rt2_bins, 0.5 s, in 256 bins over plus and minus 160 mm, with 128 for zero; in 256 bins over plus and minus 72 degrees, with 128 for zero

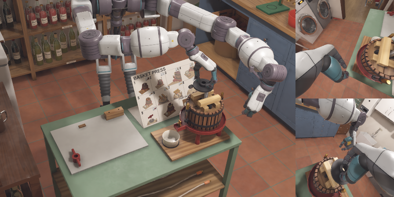R 702 319 359, -1 0 -100, 65 76 -1, 34, tips 21 30 153, 30 85 155, 6 84 155. L 820 512 245, -53 -3 -85, -76 47 45, 3, tips 21 -41 153, 24 -76 155, 9 -54 93. Base. Camera 2112 -333 1449, -76 20 -62, 23 97 3

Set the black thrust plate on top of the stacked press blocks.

0 126 142 115 128 128 128 214 128 128 128 128 128 128 128 128 128 128 128 128 128 128 128 247 128 128 128 128 128 128 128 128 128 128 128 128
